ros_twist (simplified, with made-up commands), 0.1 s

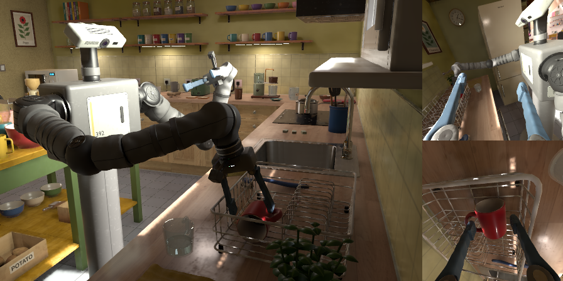R 724 -84 104, 19 29 -94, -94 -21 -26, 85. L 278 310 379, 10 -99 -7, -91 -6 -41, 124. Camera 1104 -815 492, -55 80 -25, 83 56 -1

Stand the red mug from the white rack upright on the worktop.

right_twist: {linear: {x: 0.005, y: 0.013, z: -0.052}, angular: {x: 0.00, y: 0.00, z: 0.00}}
right_gripper: {position: 0.085}
left_twist: {linear: {x: 0.000, y: 0.000, z: 0.000}, angular: {x: 0.00, y: 0.00, z: 0.00}}
left_gripper: {position: 0.124}
